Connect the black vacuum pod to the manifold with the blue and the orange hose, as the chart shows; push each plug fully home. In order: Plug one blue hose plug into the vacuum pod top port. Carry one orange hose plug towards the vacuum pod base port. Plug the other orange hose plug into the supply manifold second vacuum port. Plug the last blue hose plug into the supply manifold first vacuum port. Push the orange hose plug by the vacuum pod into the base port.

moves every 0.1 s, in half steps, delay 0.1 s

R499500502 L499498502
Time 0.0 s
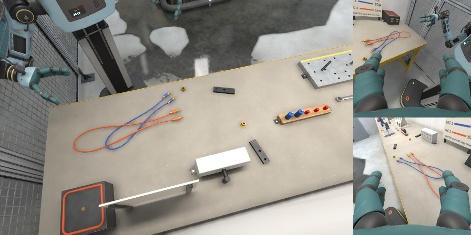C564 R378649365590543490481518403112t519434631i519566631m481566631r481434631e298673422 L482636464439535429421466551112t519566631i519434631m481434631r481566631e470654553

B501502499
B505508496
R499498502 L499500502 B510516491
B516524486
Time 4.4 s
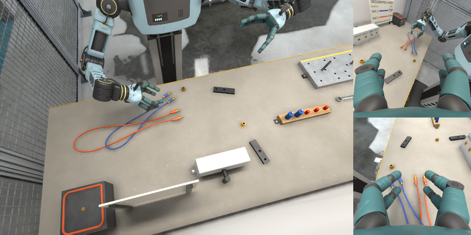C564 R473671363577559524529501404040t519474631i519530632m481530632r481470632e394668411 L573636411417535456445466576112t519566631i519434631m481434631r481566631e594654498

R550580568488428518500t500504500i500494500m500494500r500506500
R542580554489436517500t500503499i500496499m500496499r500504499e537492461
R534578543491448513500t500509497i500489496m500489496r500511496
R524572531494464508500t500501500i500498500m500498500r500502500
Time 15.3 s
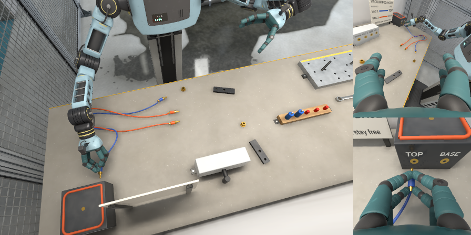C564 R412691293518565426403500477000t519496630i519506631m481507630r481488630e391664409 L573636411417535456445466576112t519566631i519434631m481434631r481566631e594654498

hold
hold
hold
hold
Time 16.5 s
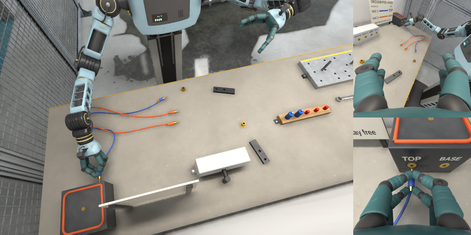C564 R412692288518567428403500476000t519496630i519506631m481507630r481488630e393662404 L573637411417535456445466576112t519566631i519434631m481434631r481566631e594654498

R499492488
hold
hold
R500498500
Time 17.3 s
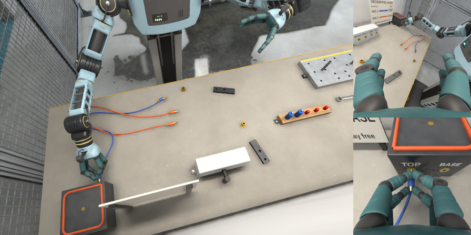C564 R412692285518567428403500476000t519496630i519506631m481507630r481488630e395660401 L573636411417535456445466576112t519566631i519434631m481434631r481566631e594654498

hold
hold
hold
hold
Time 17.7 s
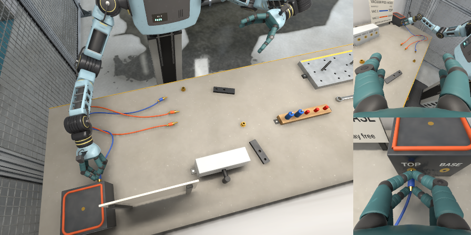C564 R412692285518567428403500476000t519496630i519506631m481507630r481488630e395660401 L573636411417535456445466576112t519566631i519434631m481434631r481566631e594654498

R500500500497500501500
R499498497494500499500
R501498494489500499500
R502496492486500497500
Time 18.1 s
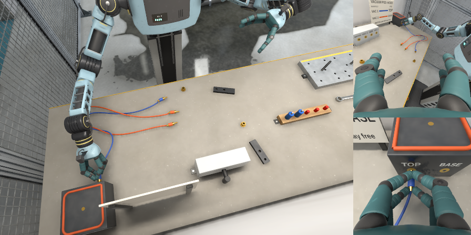C564 R412692285518567428403500476000t519496630i519506631m481507630r481488630e395661401 L573636411417535456445466576112t519566631i519434631m481434631r481566631e594654498

R503498490483502498500e511514508
R504500488483502498500
R505500487486502497500
R505500487
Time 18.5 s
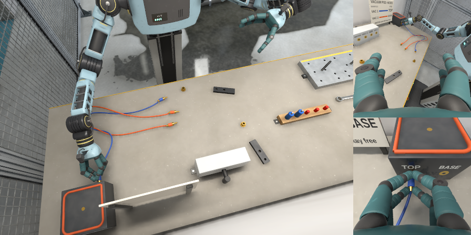C564 R413691284518561423403500477000t519496630i519506631m481507630r481488630e396662403 L573636411417535456445466576112t519566631i519434631m481434631r481566631e594654498

R507498483
R506498480
R508498477
R509498475
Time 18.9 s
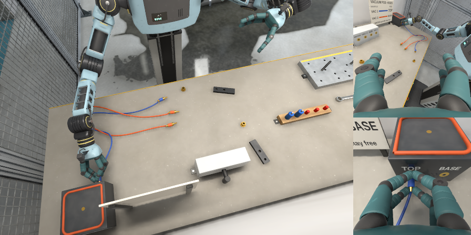C564 R413691284518559421403500477000t519496630i519506631m481507630r481488630e397663403 L573636412417535456445467576112t519566631i519434631m481434631r481566631e594654498

hold
R507498483
R505498491
R502498496
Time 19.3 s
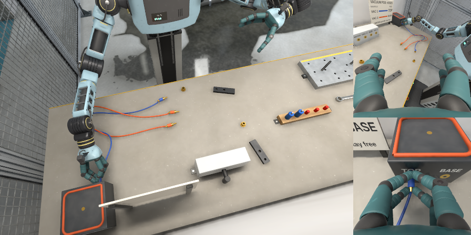C564 R413691282518559421403500477000t519496630i519506631m481507630r481488630e398662401 L573636412417535456445467576112t519566631i519434631m481434631r481566631e594654498

R500498500
R500498504
R498498508
hold
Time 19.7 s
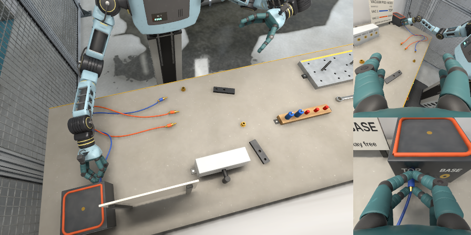C564 R413691283518558421403500477000t519496630i519506631m481507630r481488630e397663402 L573636411417535456445466576112t519566631i519434631m481434631r481566631e594654498

hold
hold
hold
hold
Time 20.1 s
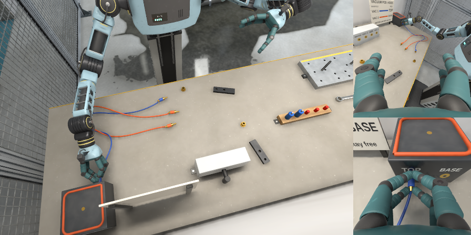C564 R413691283518558420403500477000t519496630i519506631m481507630r481488630e396663403 L573636411417535456445466576112t519566631i519434631m481434631r481566631e594654498

hold
hold
R499496506
hold
